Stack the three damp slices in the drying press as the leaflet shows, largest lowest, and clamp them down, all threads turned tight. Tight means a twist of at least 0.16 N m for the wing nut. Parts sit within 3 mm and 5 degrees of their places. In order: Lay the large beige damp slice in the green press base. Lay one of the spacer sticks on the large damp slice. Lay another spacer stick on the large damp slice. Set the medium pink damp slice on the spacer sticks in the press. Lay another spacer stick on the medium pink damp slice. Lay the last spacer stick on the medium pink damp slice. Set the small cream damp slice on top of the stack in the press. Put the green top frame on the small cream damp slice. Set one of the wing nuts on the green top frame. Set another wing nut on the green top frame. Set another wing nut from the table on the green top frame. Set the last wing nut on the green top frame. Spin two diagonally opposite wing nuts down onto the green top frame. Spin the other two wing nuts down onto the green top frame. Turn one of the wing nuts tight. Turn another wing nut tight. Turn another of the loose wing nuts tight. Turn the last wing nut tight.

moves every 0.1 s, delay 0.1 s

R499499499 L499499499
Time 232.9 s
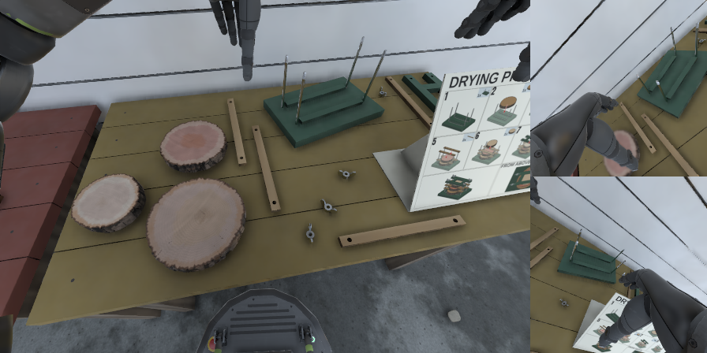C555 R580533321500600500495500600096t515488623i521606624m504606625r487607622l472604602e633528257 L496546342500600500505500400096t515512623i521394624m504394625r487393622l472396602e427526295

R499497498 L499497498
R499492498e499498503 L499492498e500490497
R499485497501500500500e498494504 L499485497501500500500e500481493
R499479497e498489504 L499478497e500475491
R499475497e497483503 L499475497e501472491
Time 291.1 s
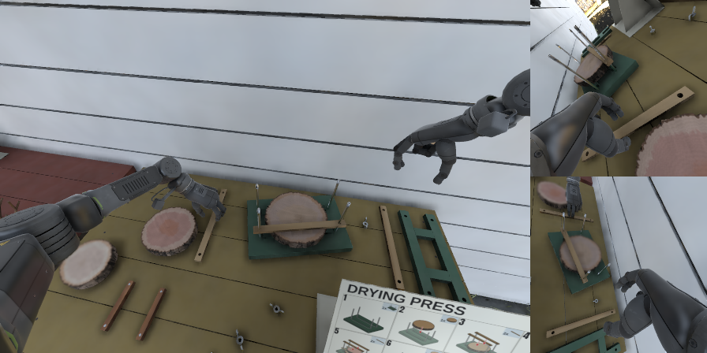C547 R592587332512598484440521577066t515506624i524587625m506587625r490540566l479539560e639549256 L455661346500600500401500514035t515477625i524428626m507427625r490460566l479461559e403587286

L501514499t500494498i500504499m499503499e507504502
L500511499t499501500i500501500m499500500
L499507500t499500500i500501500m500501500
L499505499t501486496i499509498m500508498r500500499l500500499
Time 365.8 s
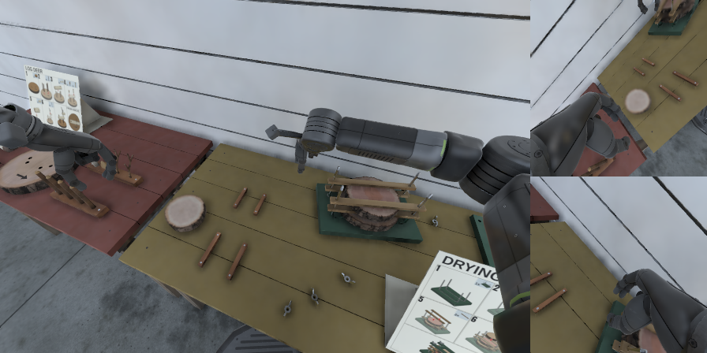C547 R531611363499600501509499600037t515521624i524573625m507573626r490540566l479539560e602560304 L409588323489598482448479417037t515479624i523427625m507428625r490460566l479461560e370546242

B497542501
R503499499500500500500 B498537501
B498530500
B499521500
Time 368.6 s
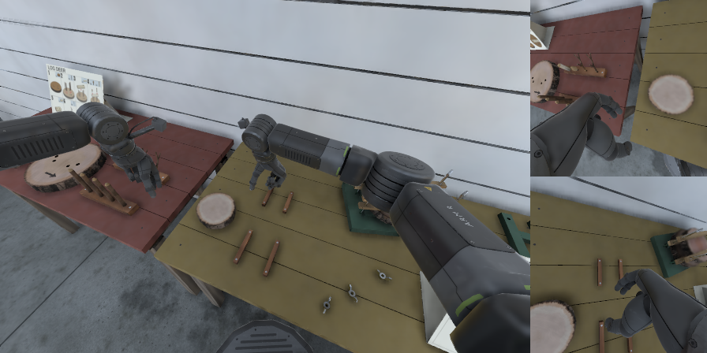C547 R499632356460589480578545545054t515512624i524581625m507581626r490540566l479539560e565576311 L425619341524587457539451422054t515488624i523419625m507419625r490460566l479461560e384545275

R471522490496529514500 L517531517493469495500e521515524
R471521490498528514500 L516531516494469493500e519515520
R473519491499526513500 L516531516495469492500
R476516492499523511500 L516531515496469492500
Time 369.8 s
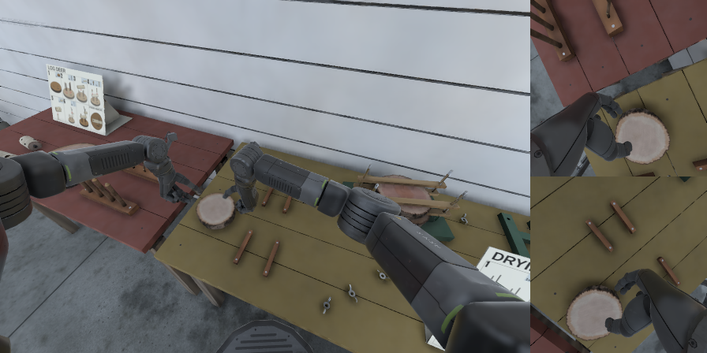C547 R477646351430571511570571489054t515512624i524581625m507581626r490540566l479539560e557593304 L440646357570571489570429489054t515488624i523419625m507419625r490460566l479461560e400562291

L501498499
R500502500 L501501499
R499507500e497499501 L502506499
R498514500 L503514499
R497520500 L504520499
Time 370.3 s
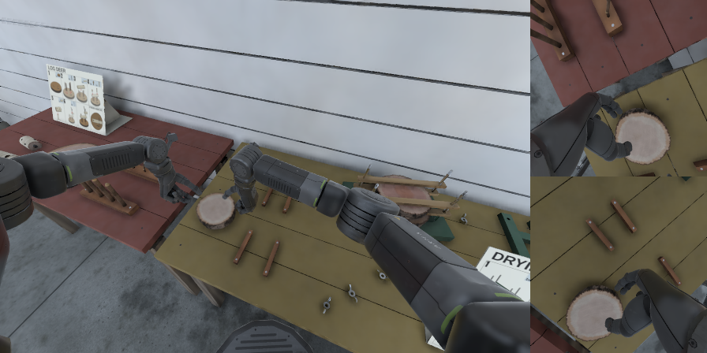C547 R477648351430571511570571489054t515512624i524581625m507581626r490540566l479539560e556593304 L440647357570571488570429489054t515488624i523419625m507419625r490460566l479461560e400562291

R495521500 L505521499
R494518500 L507518498e509509504
R493512501 L509512497e507504503
R492505501 L511505497
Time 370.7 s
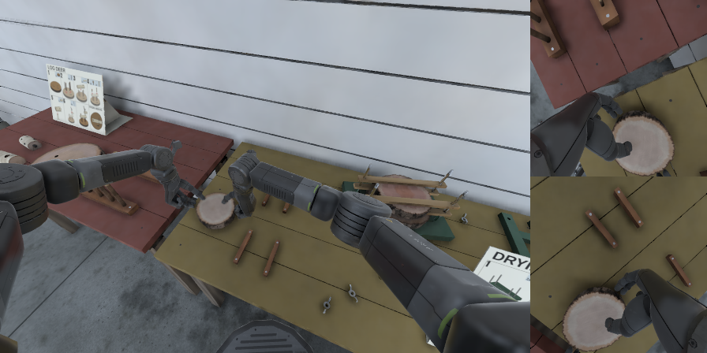C547 R475656351430571511570571489054t515512624i524581625m507581626r490540566l479539560e553595302 L442655357570571488570429489054t515488624i523419625m507419625r490460566l479461560e403567292

R492502500e489494502 L511501497
R491499500e489491504 L511499497
R490498501e489491503 L512499497500500499500
R490498500m500496500e490493502 L512499497i500502500m499504500
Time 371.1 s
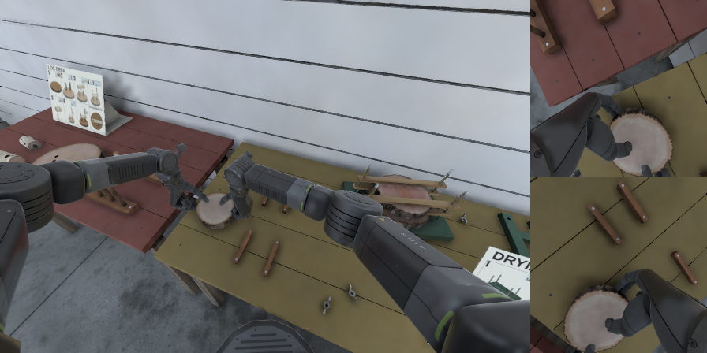C547 R472657352431572511571570489056t515512624i524582625m507584625r490540566l479539560e549593303 L445657356569571489571430489057t515488624i524417625m507416625r490460566l479461560e404567293

R491498500e493494501 L512499497m499506500
R491498499i500496500m499493500e495494501 L511499498i500505500m499508500
R492496498i500495500m499491500e498496501 L511497498i500506501m499509500
R493493498m499490500e499497501 L510495497i500507501m499510500
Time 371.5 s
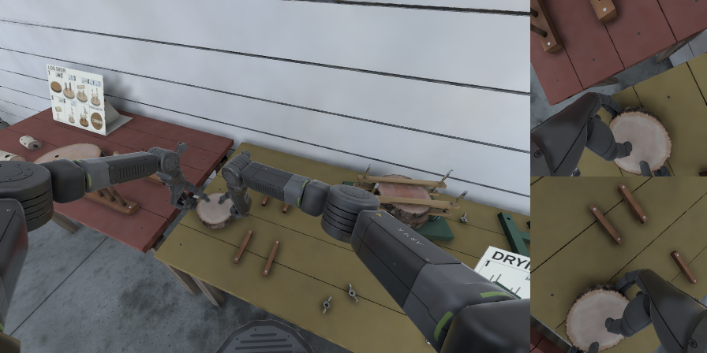C547 R471657353432573511572569488058t515512624i524584625m507587625r490540566l479539560e547590304 L445657357569572489571431489060t515488624i524414625m506413625r490460566l479461560e404567294

R494490498i500494500m500489500e501497501 L510491497i500509500m500512499
R494485498i500492500m500487499e502493503 L509487497i500510500m500514499
R495481497i499491500m500485498e504491505 L508482497i500511499m500515498
R495476497m499484498e505490505 L507478498i500511499m500515498
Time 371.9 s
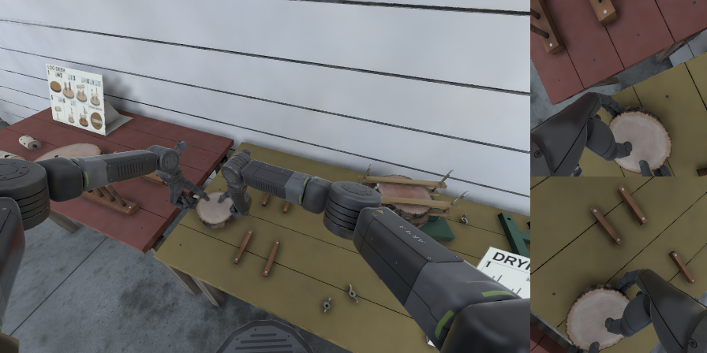C547 R471655352432573511572569488060t515512624i524585625m507588626r490540566l479539560e548589305 L446654356569572489571431489059t515488624i524415626m506413626r490460566l479461560e403565293

R495476497i499490500m499483498 L507478498i499511500m500515498
R494480498m500483497 L508482498i499510500m500514498
R494486498i499491499m500483497 L509488498m499514498
hold
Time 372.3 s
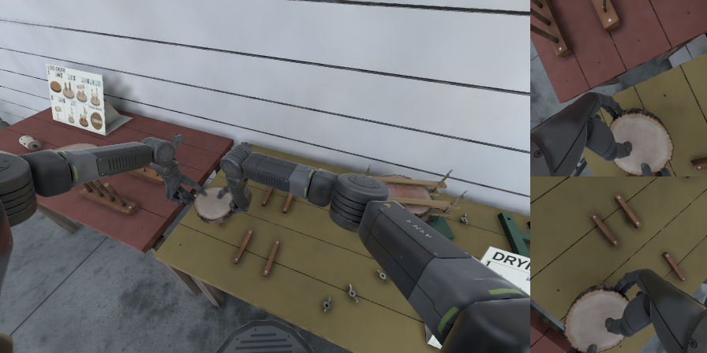C547 R472648352432573512572569488056t515512624i524582626m506585626r490540566l479539560e551585307 L445647356569572489571431489055t515488624i524419626m506417625r490460566l479461560e401561292

Rm500483497 Lm500513498
Li499507499m500513498
hold
Ri500494500m500483496
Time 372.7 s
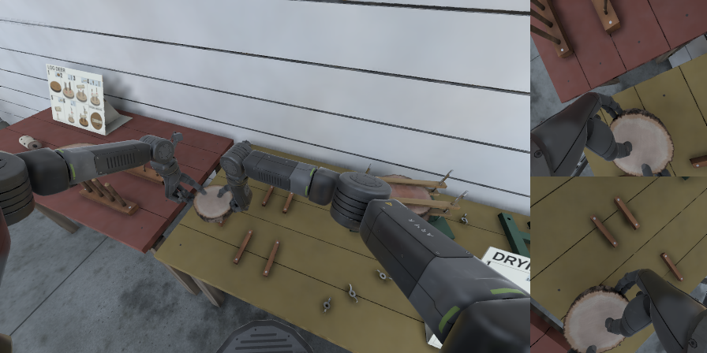C547 R472647352432573511572569488055t515512624i523580625m506583626r490540566l479539560e551585307 L445646356569572489571431489054t515488624i524420626m506418625r490460566l479461560e401561292

hold
Lm500514497
Ri499495500m499483496
R493495499 L510496498i499506499
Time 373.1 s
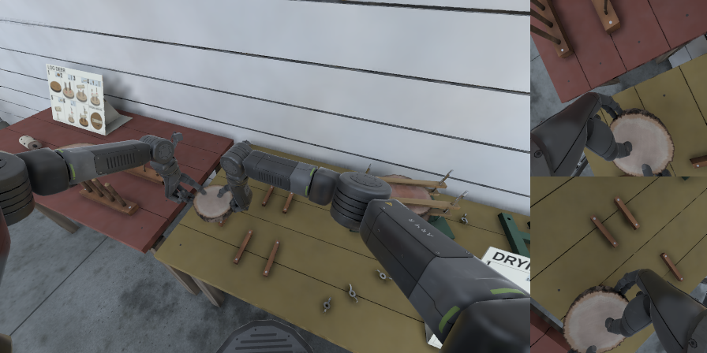C547 R472647352432573511572569488054t515512624i524580625m507583625r490540566l479539560e551585307 L445646356568572489571431489054t515488624i524420625m506418625r490460566l479461560e401561292

R493490499i499496500 L511492499i499505500
R495483501m500483497 L513485500
R497472502501500504500 L515474502
R499463504i500497500m500482497 L517464505500502497500i499505500m501513498
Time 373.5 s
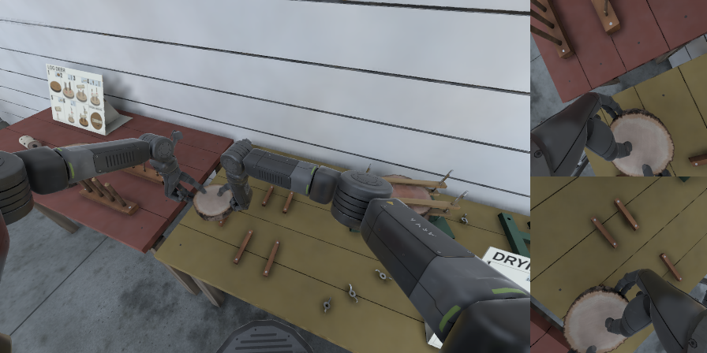C547 R473645353432573511572569488054t515512624i523580625m506582625r490540566l479539560e552584308 L445644356568572489571431489054t515488624i524420625m506419625r490460566l479461560e401560292

R500454506 L518455506e505481505
R501448507500501503500m500482496e503475508 L519449507i499504500e508477506
R502445508i500497500e503472508 L520447508500502498500
R502444507e502472507 L520447508
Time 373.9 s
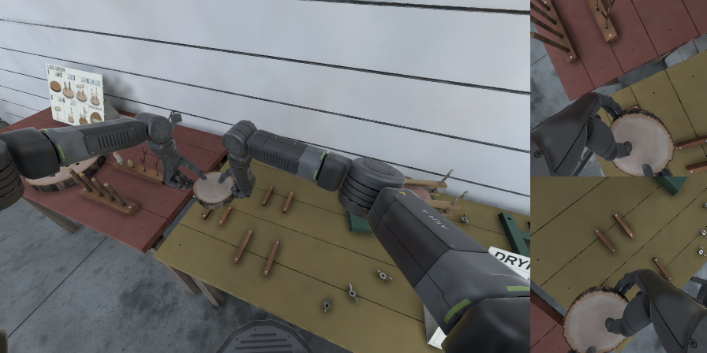C547 R475629355432572512571569487054t515512624i524580625m506582625r490540566l479539560e555577310 L448628360568572488571431488054t515488624i524420626m507418625r490460566l479461560e401552292

R502450507501500503500i500498500e500476506 L519452507
R500455505m500481496 L518457505499502497500
R498466504 L516467503
R497476502 L514477501i499504499
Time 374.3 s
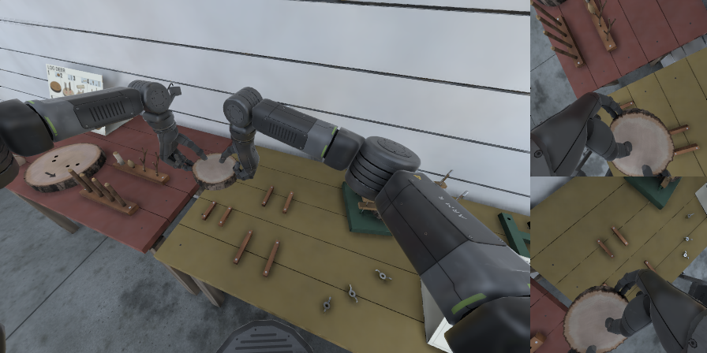C547 R478611359433573513571569486054t515512624i524580625m506582625r490540566l479539560e557567313 L451611364568572488571431487054t515488624i524419626m507418625r490460566l479461560e404544294

R495486500501500503500i499499500m500481496 L512487499m499514498
hold
Li499504500
Lm500515498
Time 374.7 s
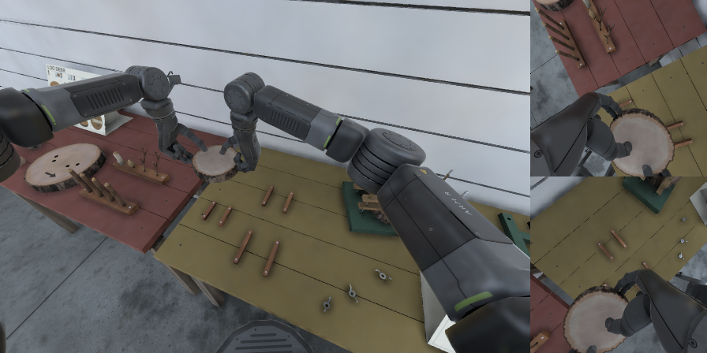C547 R479606360433573514571569486054t515512624i524580625m507582625r490540566l479539560e557564313 L452605365568572487571431487055t515488624i523419625m506418625r490460566l479461560e406542295

Ri500499500
hold
Ri500499500m500480495 Li500505500m500516497 B501499498
Ri500500499 B501499495
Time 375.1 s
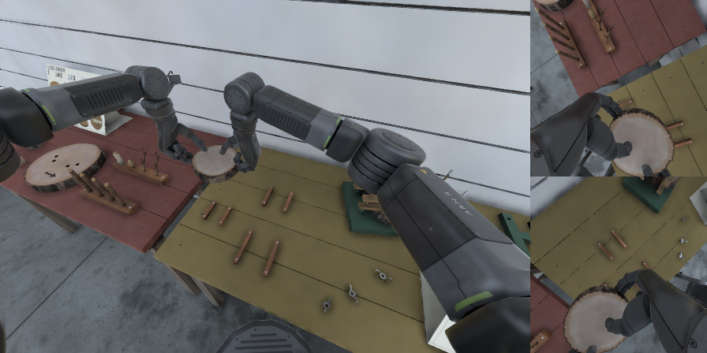C547 R479606360433573514571569486054t515512624i524580625m507582625r490540566l479539560e557564313 L452605365568572487571431487055t515488624i523418625m506417626r490460566l479461560e406542295

B502498491
Li500505500m499517497 B502497489
Ri500500501 B503496487
Rm498480496 Lm499517496 B503496486
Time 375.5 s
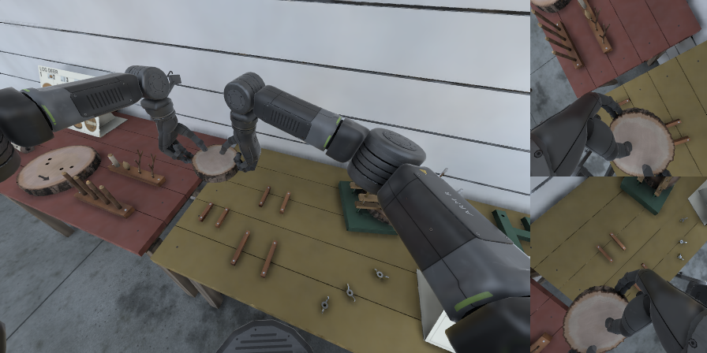C547 R480606360433573514571569486054t515512624i524581625m508582625r490540566l479539560e557564313 L452605365568572487571431487055t515488624i523418625m507417626r490460566l479461560e406542295

B503496484
Li500505500 B503496483
B504496483
Lm500516497 B504496484
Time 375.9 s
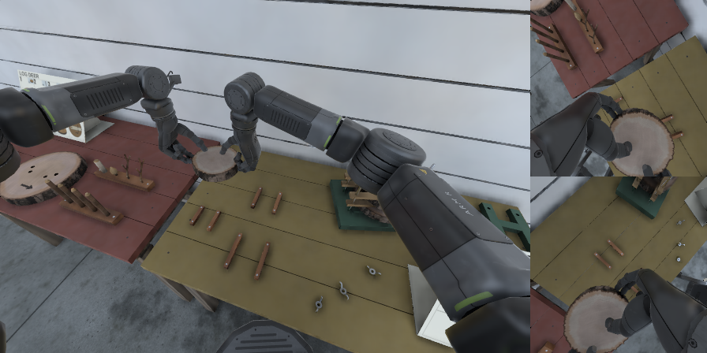C547 R480606360433573514571569486054t515512624i524581626m506582625r490540566l479539560e558564313 L452605365568572487571431487054t515488624i523419625m506418625r490460566l479461560e406542295

B503496484
Rm500479495 B503496485
B503496486
Ri500499499 B503497488
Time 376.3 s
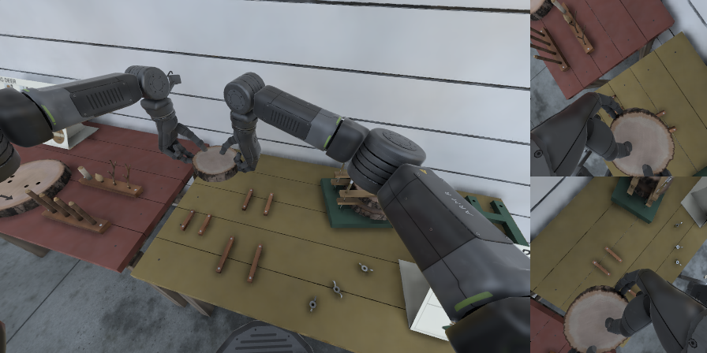C547 R480606360433573514571569486055t515512624i524582626m506582625r490540566l479539560e557564313 L452605365568572487571431487054t515488624i524419626m506419625r490460566l479461560e406542294

Rm499479495 Lm501515498 B502497491
B501498494
B501499496
hold
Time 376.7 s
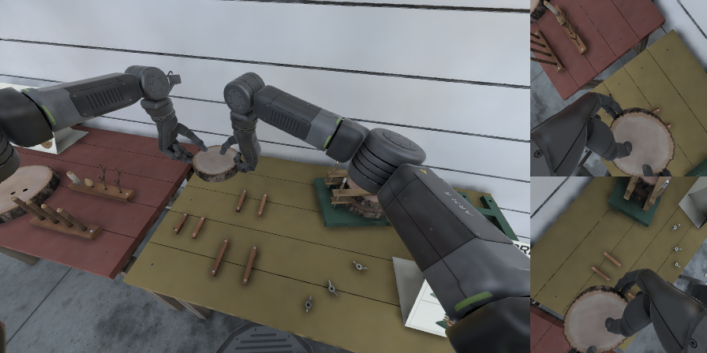C547 R479606360433573514571569486054t515512624i524581625m506582625r490540566l479539560e557564313 L452605365568572487571431487054t515488624i524419626m507419625r490460566l479461560e406542294

B500500498
Rm500478495 B501499496
Ri500500501 B501498493
Li499504499m499516497 B502497490
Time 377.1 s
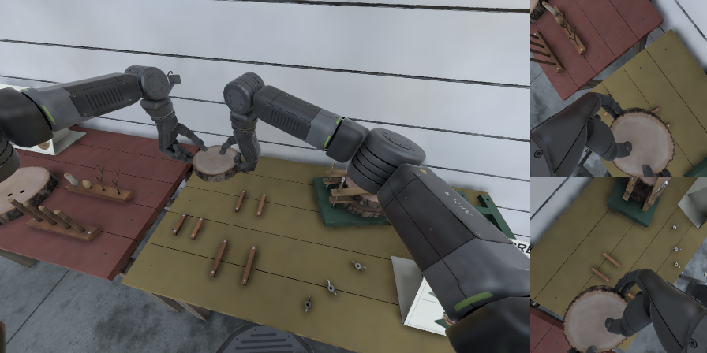C547 R480606360433573514571569486054t515512624i524581625m506582625r490540566l479539560e557564313 L452605365568572487571431487054t515488624i524419626m507418625r490460566l479461560e406542295

Rm500478494 B503497488
B503496486
Li499504500m499516498 B503496485
B503496484
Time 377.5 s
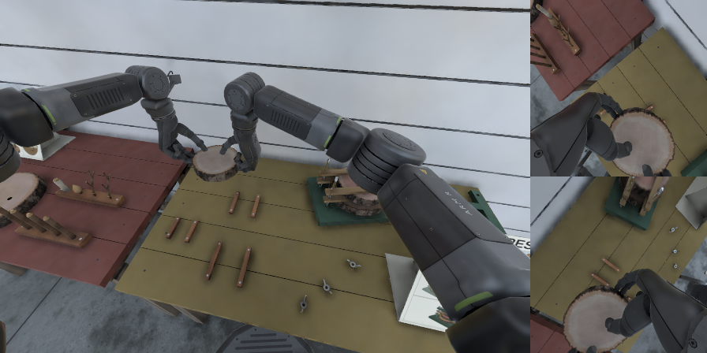C547 R480606360433573514571569486054t515512624i524582626m507582625r490540566l479539560e557564313 L452605365568572487571431487054t515488624i524419625m507418625r490460566l479461560e406542295

B504496484
B504495483
Rm498479495 Lm500517497 B504495483
B503496484
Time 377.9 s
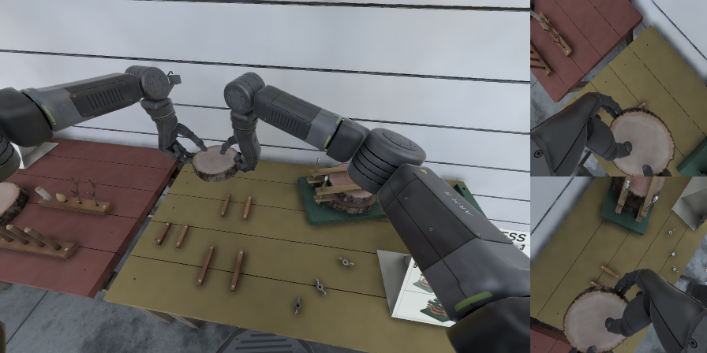C547 R480606360433573514571569486054t515512624i524581626m507581625r490540566l479539560e557564313 L452605365568572487571431487055t515488624i523418625m506417626r490460566l479461560e406542295

Rm499479496 Li500506500m500518496 B503497486
Rm500479496 B503497487
Lm499518496 B502497489
B501497491
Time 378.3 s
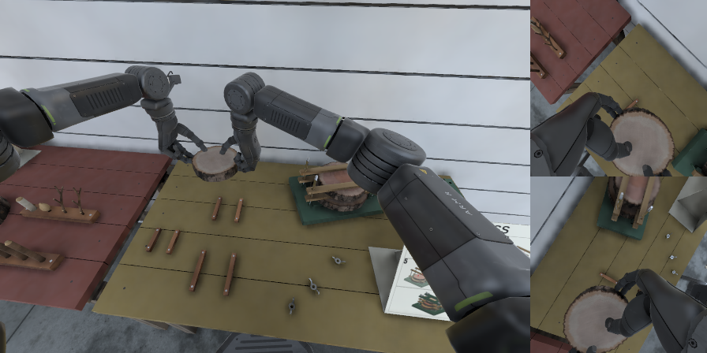C547 R479606360433573514571569486054t515512624i524581626m506581625r490540566l479539560e557564313 L452605365568572487571431487055t515488624i524419625m507418625r490460566l479461560e406542294

B501498493
hold
Ri500500499 B501499497
B503497489
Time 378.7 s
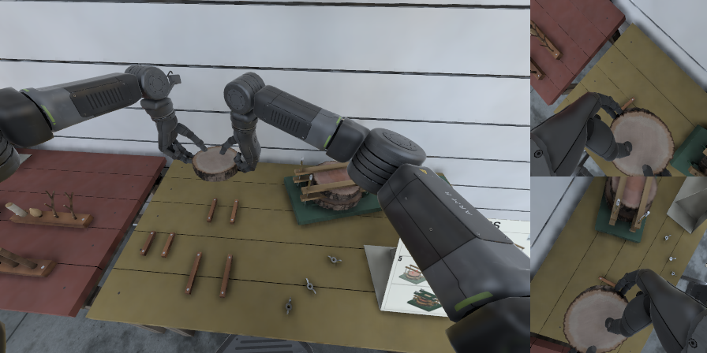C547 R479606360433573514571569486054t515512624i524582626m506582625r490540566l479539560e557564313 L452605365568572487571431487054t515488624i524419625m506419625r490460566l479461560e405542294

B505494475
Lm501516497 B508490461
B511486448
Ri500500501 B513483438
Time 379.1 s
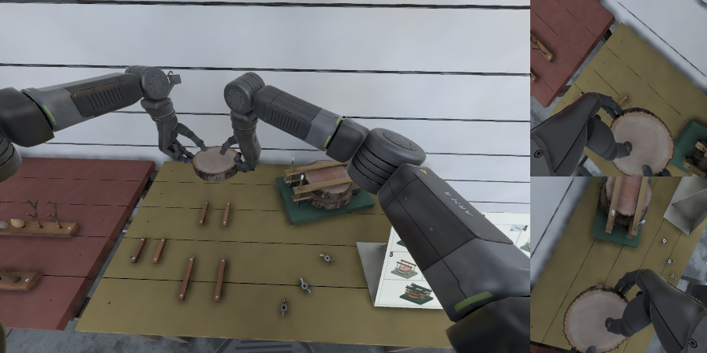C547 R480606360433573514572568486054t515512624i524582625m506582625r490540566l479539560e559564314 L452605365568572487571431487054t515488624i524419625m506419625r490460566l479461560e408542296

Li499504500 B514481430
B514480428
B514480427
Rm500477494 B514480428
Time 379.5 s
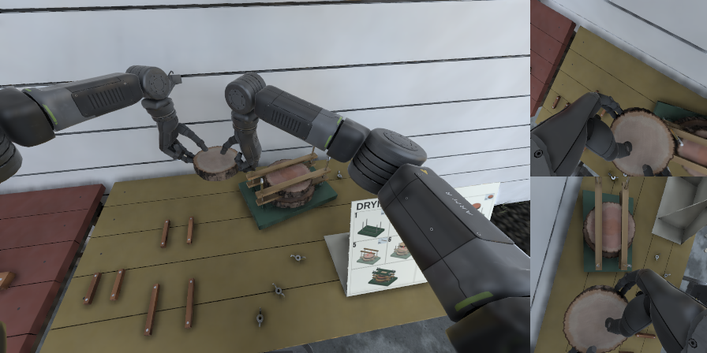C547 R480606360433573514571569486055t515512624i524582626m506582625r490540566l479539560e558564313 L452605365568572487571431487054t515488624i524419625m507419625r490460566l479461560e406542294

B513482433
Ri500499499 Lm499515498 B512484441
B510487452
B507491466
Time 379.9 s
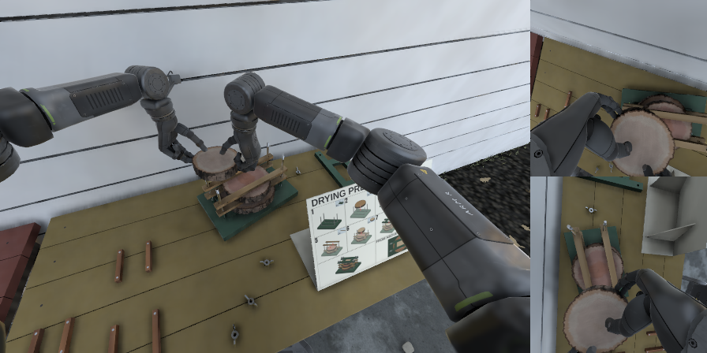C547 R480606360433573514571569486054t515512624i524582626m506582625r490540566l479539560e557564313 L452605364568572487571431487054t515488624i524419626m507419625r490460566l479461560e405542294

B504495480
hold
Lm500516497
hold
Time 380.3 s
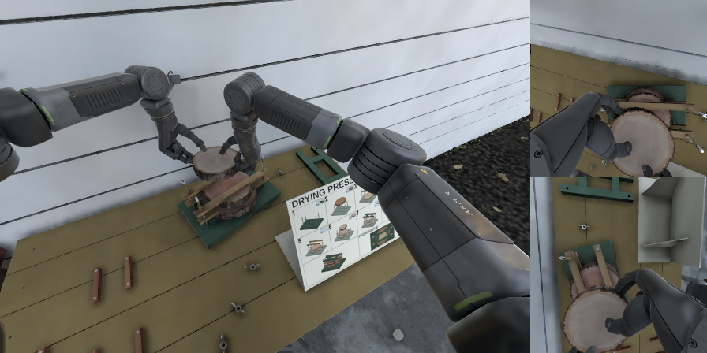C547 R479606359433573514571569486054t515512624i524581625m507582625r490540566l479539560e556564313 L451605364568572487571431487055t515488624i523418626m506418625r490460566l479461560e405542294

hold
hold
hold
Li500505499
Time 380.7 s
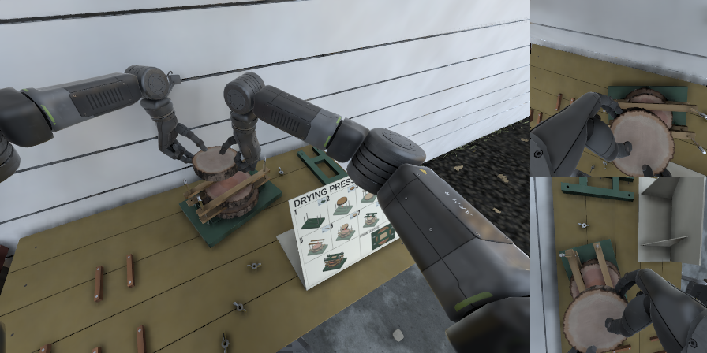C547 R480606360433573514571569486054t515512624i524581625m507581625r490540566l479539560e557564313 L452605365568572487571431487055t515488624i523418626m506418625r490460566l479461560e406542295

hold
Ri500500501
hold
hold
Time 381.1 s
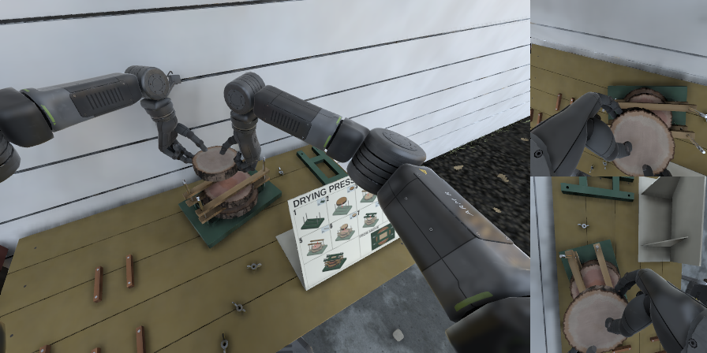C547 R480606360433573514571569486054t515512624i524581625m507581625r490540566l479539560e557564313 L452605365568572487571431487054t515488624i524419625m506418625r490460566l479461560e406542294

L511498497
R494499499 L512500498
R495504500 L513505499
R497513502i500500499 L515514502500502497500i500504500
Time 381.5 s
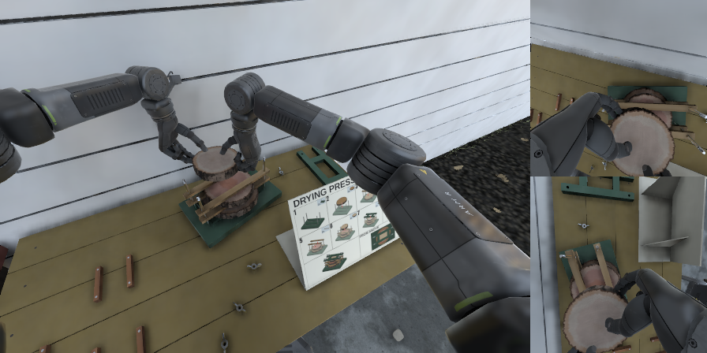C547 R480606360433573514571569486054t515512624i524581626m507581625r490540566l479539560e557564313 L452606365568572487571431487054t515488624i524419625m506418625r490460566l479461560e406542295

R500523505500501504500 L518525506500503497500m500516496
R502531508500502503500 L520533508
R503535508501502503500 L521536508500503498500
R501533506m499478495 L519534506
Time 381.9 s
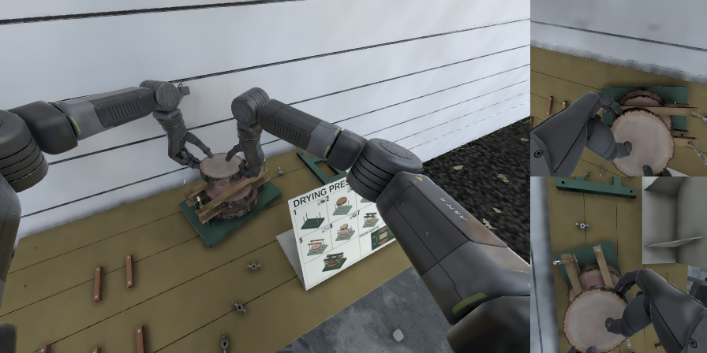C547 R482617363433573514571569484054t515512624i524581625m507581625r490540566l479539560e558569312 L454616368568572486571431486054t515488624i524419625m507419625r490460566l479461560e410548298

R498525502501501503500i500500501 L516526503500502497500i499504500
R495514500 L513516500i499504501m499514498
R493504499
L511501496m499513498
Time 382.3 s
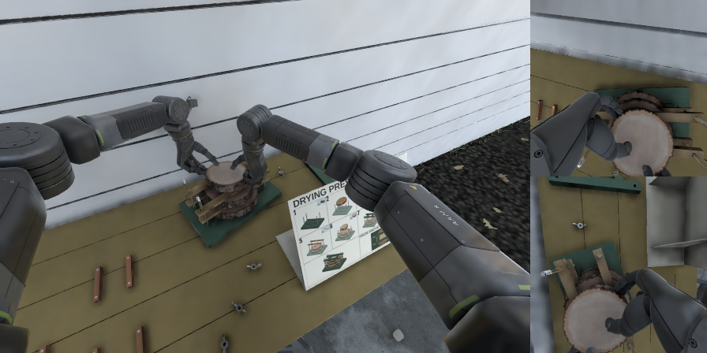C547 R484627365433573516571569483053t515512624i524582626m506580625r490540566l479539560e558575311 L456626371568572485570431484054t515488624i524419626m506420625r490460566l479461560e415554300

Rm500480495
hold
Li499505499
R492498498m500481496 L512500496m500513498
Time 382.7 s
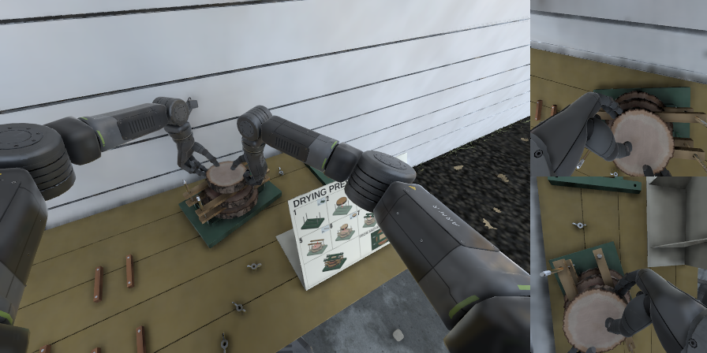C547 R484627365433573516571569483053t515512624i524581626m506580625r490540566l479539560e558575311 L456626371568572485570431484054t515488624i524418626m506419625r490460566l479461560e415555300

R492499498 L512502496
R493501497m499481496 L512504496i500506499
R493502498 L512505496
R493503498m499481495 L512505496m500513498
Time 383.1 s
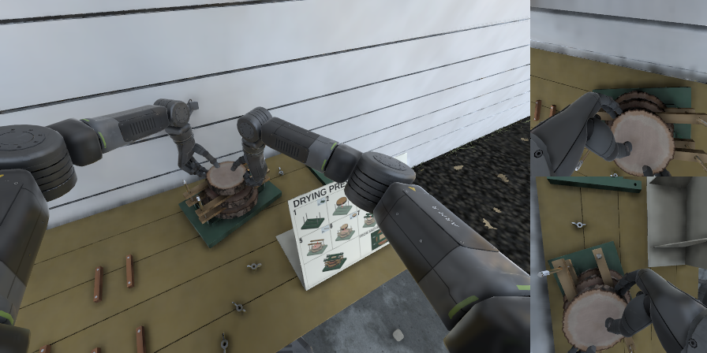C547 R484628365433573516571569483054t515512624i524581626m507581625r490540566l479539560e558575311 L456628371568572485570431484054t515488624i524419625m506419625r490460566l479461560e415556300

R493502498 L511505496e506503503
R492501498 Lm500512499
R492500499m499481495 L512503496i499502501m500510500
L512503497m500508501
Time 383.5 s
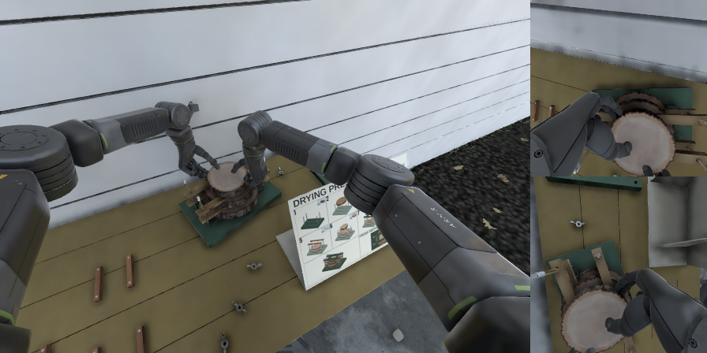C547 R484630365433573516571569483054t515512624i524581626m507581625r490540566l479539560e558577311 L456629371568572485570431484051t515488624i524422625m506422624r490460566l479461560e415556301

R492498499m499482496 Li500500501
Lm500507500
Rm500483496 Li501500500m501507500
Lm501507500
Rm500484497
R493498499 L510501496i499500499m500506500
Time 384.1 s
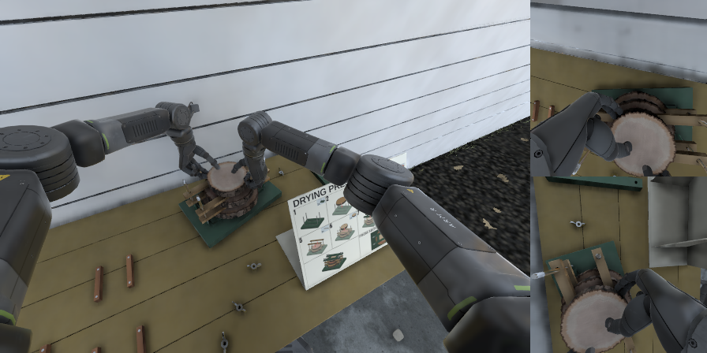C547 R484631365433573516571569483053t515512624i524581626m506580625r490540566l479539560e558577311 L456630371568572485570431484053t515488624i524420626m507421625r490460566l479461560e416556301

R494499498 L509502497499501498500
R496500498501500502500 L507502497i499500500m500506500
R498501498500500501500m499485497 L504502498500500499500m500506500
R499502497m499487498 L502501498m500505500
R501501497500500501500m500489498 L500501498
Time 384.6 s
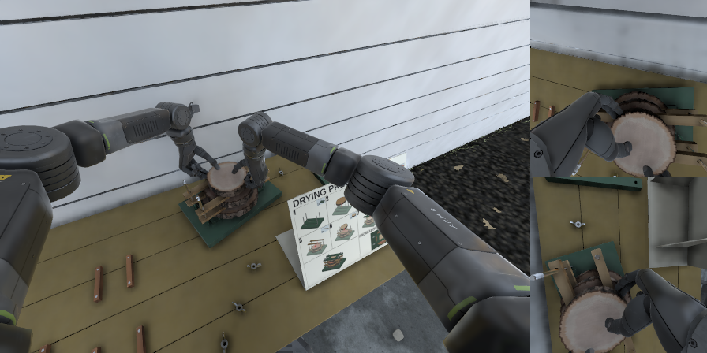C547 R485631365434573516571568483052t515512624i524581626m506577625r490540566l479539560e558577311 L456630371567572485571431484053t515488624i523419625m507421625r490460566l479461560e416556301

R503499497m500492499 L499500499500500499500m499503500
R504496497m500496499 L497497499i500499500m499502500
R506490497m500499500e508494502 L495491500m499500500
R507483497500500500500m500503500 L494483500m500497500
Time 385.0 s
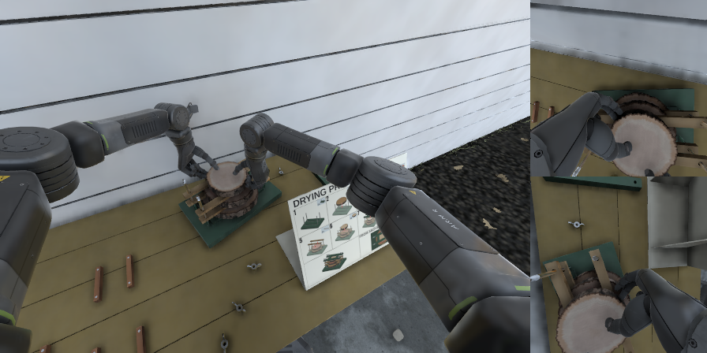C547 R486631364433573516571569483048t515512624i524581626m506569624r490540566l479539560e560578310 L455630371568572485570431484051t515488624i523419625m506424625r490460566l479461560e415557301

R506473497m500510502 L496473499m500495500
R504469498m500511502 L498468499
R502472499 L499472499
R501481499 L501481499
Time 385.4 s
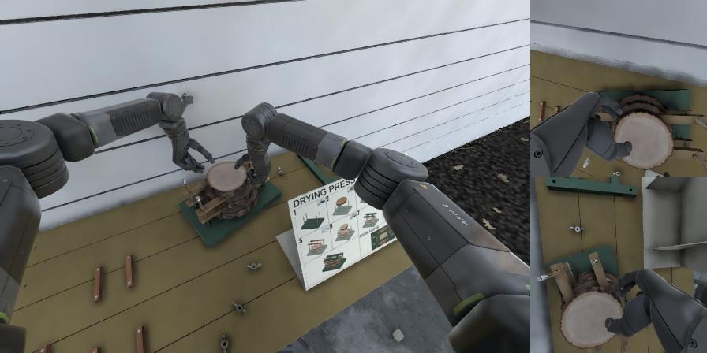C547 R488623363433573516571568483052t515512624i524581626m506577625r490540566l479539560e563573312 L453621371568572485570431484054t515488624i523419625m506420625r490460566l479461560e413552300

R501490498 L501490499
hold
hold
L502499498
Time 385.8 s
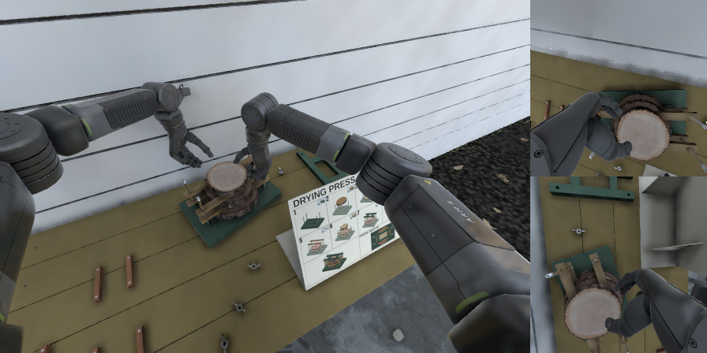C547 R488618363433573516571568483054t515512624i524581626m506581626r490540566l479539560e563571312 L453617372568572485570431484054t515488624i523419625m506419625r490460566l479461560e413550300

hold
hold
R501494499 L501493497
R501487499 L502485494e497488497
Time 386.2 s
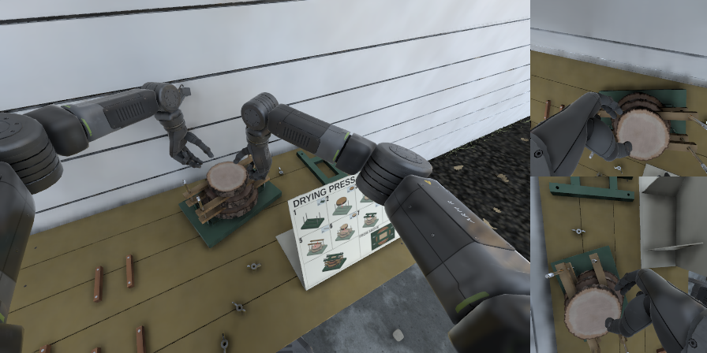C547 R488618363433573516571568483054t515512624i524581626m506581626r490540566l479539560e563571312 L453617371568572485570431484054t515488624i523419625m506419625r490460566l479461560e413550300

R501474499 L504475490e494484496
R501463499 L505468487e491483493
R501451499 L505469487e492485493
R501444498 L504474490
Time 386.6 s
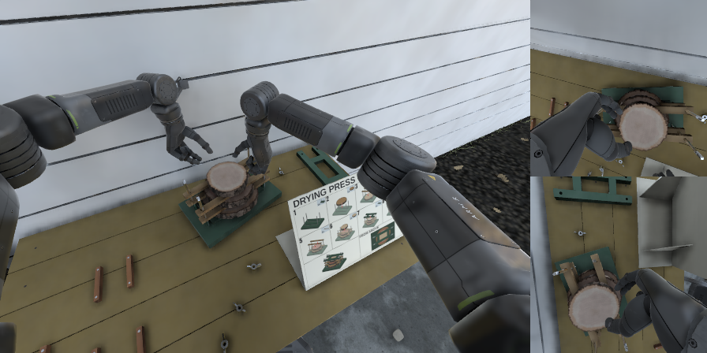C547 R488609363433573516571568483054t515512624i524581626m506581626r490540566l479539560e563567313 L454609368568572485570431484054t515488624i523419625m506419625r490460566l479461560e410545297

R501445499 L503484493
R501451499e493471502
R501463499e495476501
R501474499e497480500
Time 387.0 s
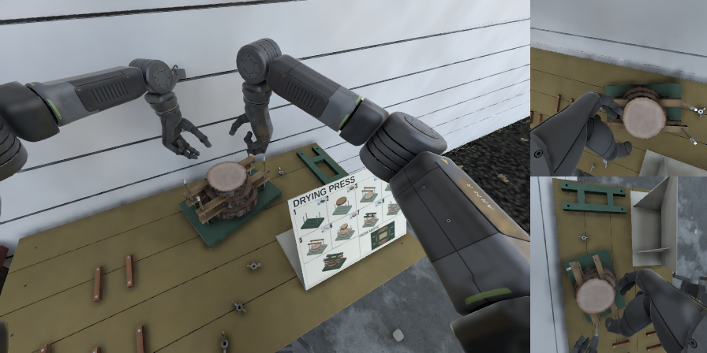C547 R488589363433573516571568483054t515512624i524581626m506581626r490540566l479539560e561556314 L455602366568572485570431484054t515488624i523419625m506419625r490460566l479461560e408541296

R501486499e499489499
hold
hold
hold
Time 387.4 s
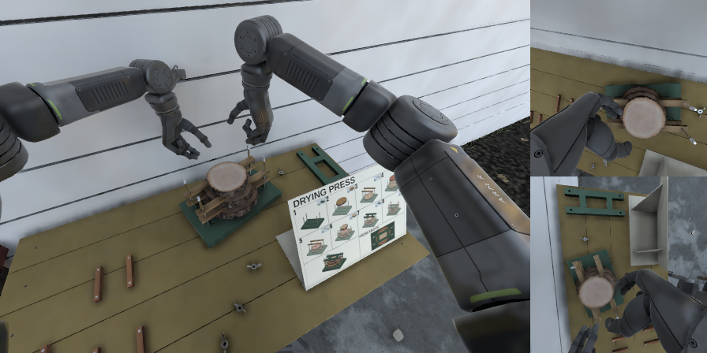C547 R488582363433573516571568483054t515512624i524581626m506581626r490540566l479539560e560550314 L455602366568572485570431484054t515488624i523419625m506419625r490460566l479461560e408541296

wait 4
L502498498
hold
hold
hold
